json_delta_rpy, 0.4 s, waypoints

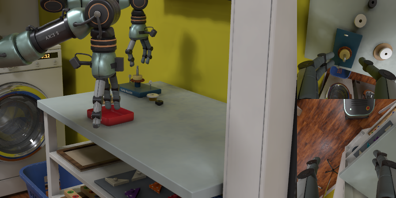R 517 -194 160, 0 0 -100, 0 100 0, 126, tips 0 -75 146, 12 74 147, -12 74 147. L 444 591 129, 0 0 -100, -50 -87 0, 60, tips 0 39 145, 12 -38 146, -12 -38 147. Base. Camera 816 -1285 503, -17 95 -27, 98 17 0

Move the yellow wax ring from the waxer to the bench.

{"right": {"position": {"x": 0.2, "y": -0.4, "z": -0.2}, "rotation": {"roll": 0.1, "pitch": -0.1, "yaw": 0.0}}, "left": {"position": {"x": -7.7, "y": 10.5, "z": 3.1}, "rotation": {"roll": -0.1, "pitch": 0.0, "yaw": 0.0}, "index": {"index_x": 0.0, "index_y": 0.1, "index_z": 0.0}, "middle": {"middle_x": 0.0, "middle_y": -0.4, "middle_z": 0.0}}}
